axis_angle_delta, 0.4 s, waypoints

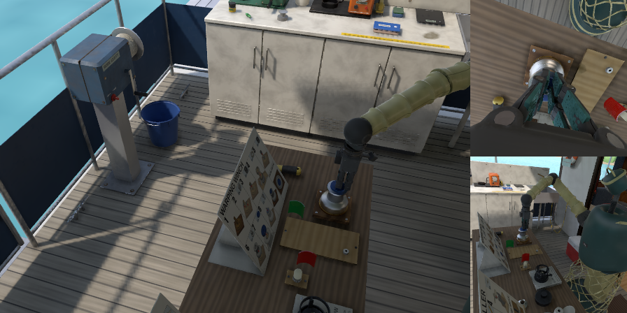R 597 -331 963, 0 1 -100, -4 100 1, 9. Camera 654 686 1960, 24 -70 -68, -95 -32 0

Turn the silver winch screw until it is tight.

position: 0.5 1.2 0.0; rotation: 0.00 0.00 -1.00 47.8; gripper: 0.0
